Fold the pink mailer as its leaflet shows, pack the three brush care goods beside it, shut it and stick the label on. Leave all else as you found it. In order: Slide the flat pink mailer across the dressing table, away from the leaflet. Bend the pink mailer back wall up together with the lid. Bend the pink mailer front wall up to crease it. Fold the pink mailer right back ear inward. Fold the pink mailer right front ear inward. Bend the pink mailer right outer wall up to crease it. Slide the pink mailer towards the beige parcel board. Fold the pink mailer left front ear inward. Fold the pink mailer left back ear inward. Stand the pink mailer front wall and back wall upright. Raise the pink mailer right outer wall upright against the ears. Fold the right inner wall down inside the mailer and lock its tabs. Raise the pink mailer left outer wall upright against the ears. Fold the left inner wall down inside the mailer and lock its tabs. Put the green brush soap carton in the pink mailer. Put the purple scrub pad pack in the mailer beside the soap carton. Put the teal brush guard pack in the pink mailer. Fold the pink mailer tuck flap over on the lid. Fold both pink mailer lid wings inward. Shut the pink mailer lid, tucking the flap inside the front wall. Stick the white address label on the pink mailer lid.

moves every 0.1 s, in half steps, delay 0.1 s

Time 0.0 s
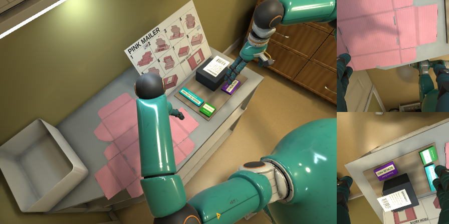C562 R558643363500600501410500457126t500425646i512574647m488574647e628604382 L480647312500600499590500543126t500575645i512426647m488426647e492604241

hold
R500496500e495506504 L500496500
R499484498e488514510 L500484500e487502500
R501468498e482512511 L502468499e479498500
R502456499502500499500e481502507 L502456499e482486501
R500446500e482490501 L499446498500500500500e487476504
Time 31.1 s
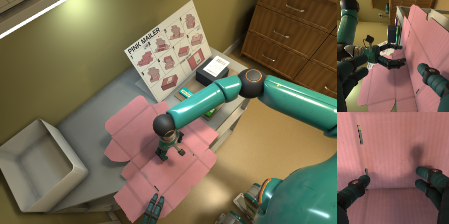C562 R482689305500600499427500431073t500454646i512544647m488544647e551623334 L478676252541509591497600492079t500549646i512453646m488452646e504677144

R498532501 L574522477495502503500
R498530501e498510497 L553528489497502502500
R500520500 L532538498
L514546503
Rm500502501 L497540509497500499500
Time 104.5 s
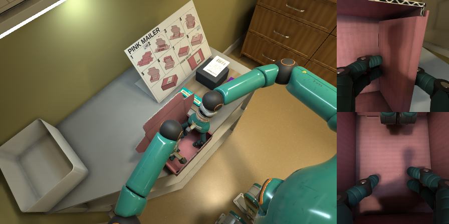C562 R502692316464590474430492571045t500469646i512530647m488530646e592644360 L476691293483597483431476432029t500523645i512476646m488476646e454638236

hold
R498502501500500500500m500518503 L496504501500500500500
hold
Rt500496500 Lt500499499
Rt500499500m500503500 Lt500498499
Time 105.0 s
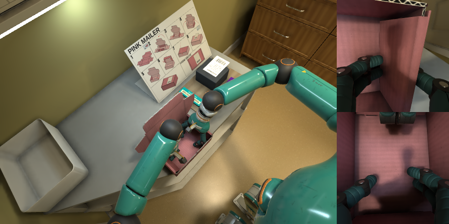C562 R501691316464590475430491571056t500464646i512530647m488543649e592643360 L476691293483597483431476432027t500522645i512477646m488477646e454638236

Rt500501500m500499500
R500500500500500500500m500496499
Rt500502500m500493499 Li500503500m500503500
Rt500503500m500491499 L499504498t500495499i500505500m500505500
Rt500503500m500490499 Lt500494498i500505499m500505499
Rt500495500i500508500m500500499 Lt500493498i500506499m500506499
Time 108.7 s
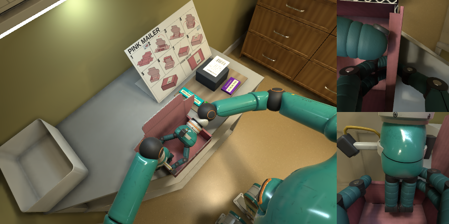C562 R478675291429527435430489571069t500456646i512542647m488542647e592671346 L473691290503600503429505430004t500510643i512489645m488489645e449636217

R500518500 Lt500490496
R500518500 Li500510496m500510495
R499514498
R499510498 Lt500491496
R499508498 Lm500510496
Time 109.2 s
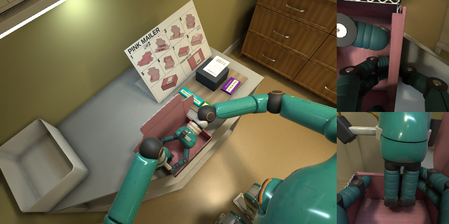C562 R478679291429527435430489571069t500457646i512542647m488543647e592673344 L473691290503600503429505430004t500510643i512489645m488489645e449636217

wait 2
Rm500499500
hold
R499504498
R499506498
R499510498
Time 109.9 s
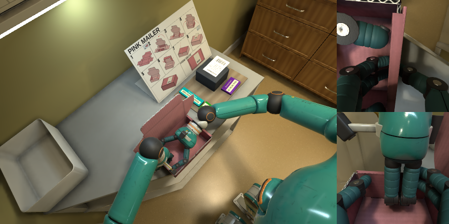C562 R478679292429527435430490571069t500456646i512542647m488542647e592674344 L473691290503600503429505430004t500510643i512489645m488489645e449636217

hold
R498510497t500500499
hold
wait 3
R499510496
R499512496m500501500 Lt500492497
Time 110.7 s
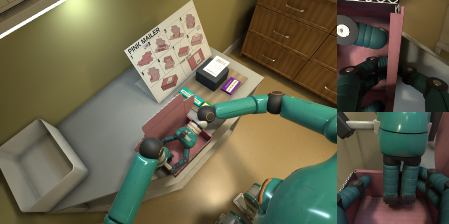C562 R478680292429528435430490571068t500456645i512542647m488542646e592674344 L473691290503600503429505430004t500510643i512489645m488489645e449636218

Rt500500501
R498510494
hold
R499506496
hold
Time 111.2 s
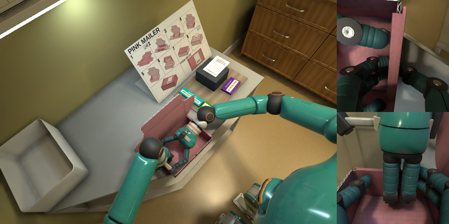C562 R478681292430528435430490571068t500457646i512542647m488542646e592674344 L473691290503600503429505430004t500511643i512489645m488489645e449636217

R499502496 Lt500489495i500512494m500512494
R499486496m500501501 Lt500484492i500515492m500516492
R498468497 Lt500483492i500516492
R499462498t500499500 Lt500482492i500517492m500517492
R500468500
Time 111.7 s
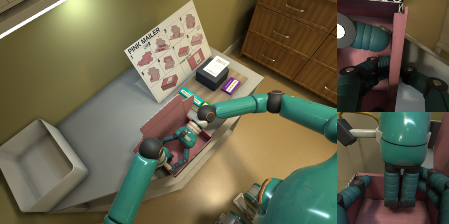C562 R478676291429528435430490571069t500457646i512542647m488543647e592673345 L473691290503600503429505430003t500510643i512490645m488489645e449636217

R500484500m500499500
hold
R498500501
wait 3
R500508500 Lt500486494i500515493m500515493
R500518500 Lt500488495i500513494m500513494
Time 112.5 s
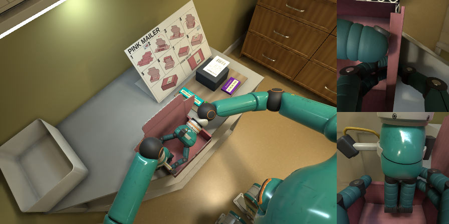C562 R478673291429527435430489571069t500457646i512542647m488543647e591671346 L473691290503600503429505430003t500510643i512490645m488489645e449636218

R500520500 Lt500490496i500512495m500512495
R500518500 Lt500491497i500511495m500511495
R500518500 Lt500492497i500510496
R500514500 Lm500510496
R499510498 Lt500493497
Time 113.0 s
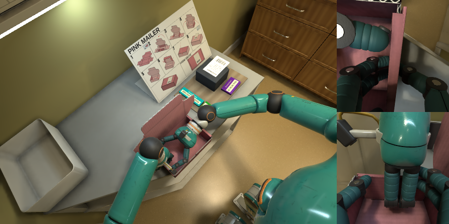C562 R478678291429527435431489571069t500457646i512542647m488543647e592673344 L473691290503600503429504430004t500511644i512490645m488489645e449636218

R499508498 Li500509496m500509496
R498506501
R498504501
hold
Rm500500499
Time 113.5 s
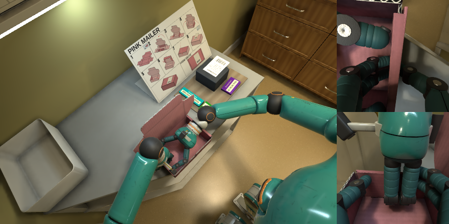C562 R478679292429528435430490571069t500457646i512542647m488542647e592674344 L473691290503600503429505430004t500511644i512490645m488489645e449636218

R499502498t500500499
R499504498
R499508498
R499508498m500500501
R499508498
hold
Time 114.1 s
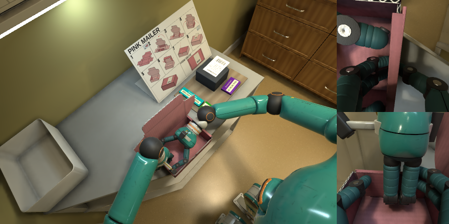C562 R478680292429528435430490571069t500457645i512542647m488542646e592674344 L473691290503600503429505430004t500511644i512490645m488489645e449636218

Rm500501501
hold
Rt500500501
R499506496m500502501
R499508496 Lt500493498i500508497m500508497
hold
R498508497
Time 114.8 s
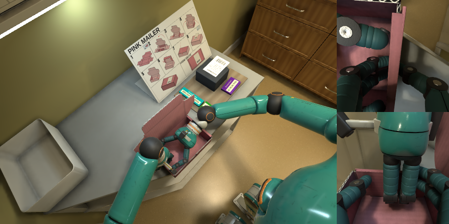C562 R478680292429528435430490571068t500457646i512542647m488542647e592674344 L473691290503600503429504430004t500511644i512490645m488489645e449636218

R499508496
R498508494
hold
hold
R499506496t500499499m500501500
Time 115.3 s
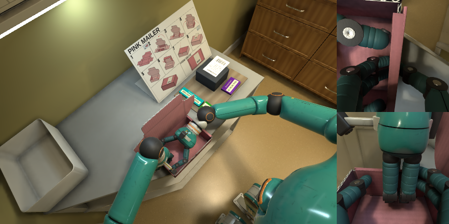C562 R478681292429528435430490571068t500457646i512543647m488542647e592675343 L473691290503600503429504430005t500511644i512490645m488489645e449636218

R499502496 Lt500489496i500510496m500510496
R499486496 Lt500482491i500516492m500516492
R499468496e494480513 Lt500481491i500517492
R499462498t500498500m500501500e494476516 Lt500480490m500517491
R500470500t500500501 Li500517492m500517492
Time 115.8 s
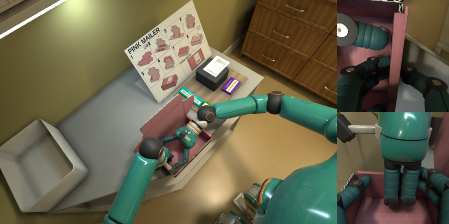C562 R478676292429528435430490571069t500456645i512542647m488543647e592671346 L473691290503600503429505430003t500511644i512490645m488490645e449636217

R500484500
Rt500501500m500499500
hold
hold
R500510500 Lt500485493i500515493m500514493
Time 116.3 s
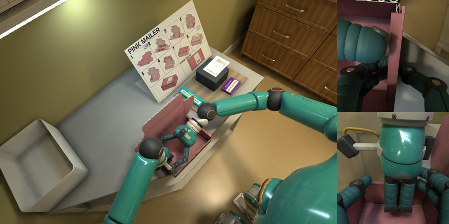C562 R478673291429528435430489571069t500457645i512542647m488543647e591670346 L473691290503600503429505430003t500511644i512490645m488490645e449636218

R500518500 Lt500488495i500512495m500512495
R500520500 Lt500490497i500511496m500510496
R500516500 Lt500492497i500509496m500509496
R500514500 Lt500492497m500508496
R499514498 Lt500493497i500508497m500508497
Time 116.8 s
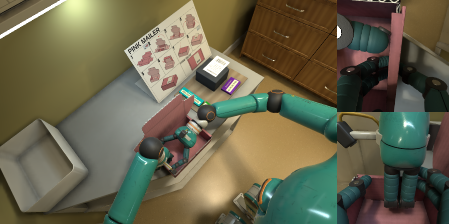C562 R478677292429527435430489571069t500457645i512542647m488542647e592672345 L473691290503600503429505430004t500511644i512490645m488490645e449636218

R499512498 Lt500493498i500507497m500507497
R499508498 Lt500493498
Lm500506498
hold
Li500506498
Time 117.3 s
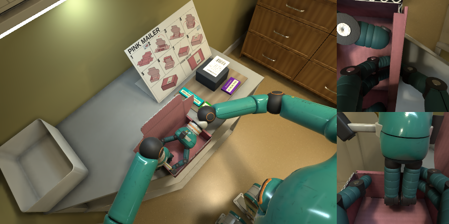C562 R478679291429527435430489571069t500457645i512542647m488542647e592673344 L473691290503600503429505430005t500512645i512490645m488490645e449636218

hold
R498502501m500500499
R498506501
R499508498t500499500
R499508498
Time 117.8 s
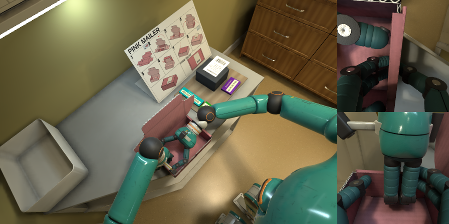C562 R478680292429527435430490571069t500457645i512542647m488542646e592674344 L473691290503600503429505430005t500512645i512490645m488489645e449636218

Rm500500501
hold
hold
R498508497m500501501
hold
R499508496t500500501
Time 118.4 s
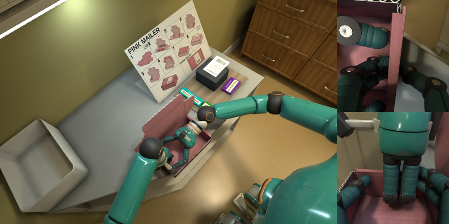C562 R478680292429528435430490571069t500456645i512542647m488541646e592674344 L473691290503600503429505430005t500512645i512490645m488489645e449636218

R499508496
hold
R499506496m500502500
hold
Rt500499499
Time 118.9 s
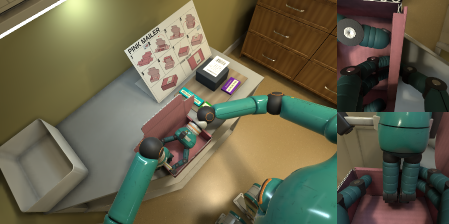C562 R478681292429527435430490571069t500457646i512543647m488542647e592674344 L473691290503600503429505430005t500512645i512490645m488489645e449636218

R499502496 Lt500491496i500508497m500508497
R499486496 Lt500483491i500514493m500514493
R499468496i500499500 Lt500479489i500517492m500517492
R499460498 Lt500478489i500518492m500518492
R498468501 Li500518492
R500484500m500499500 Lt500479489
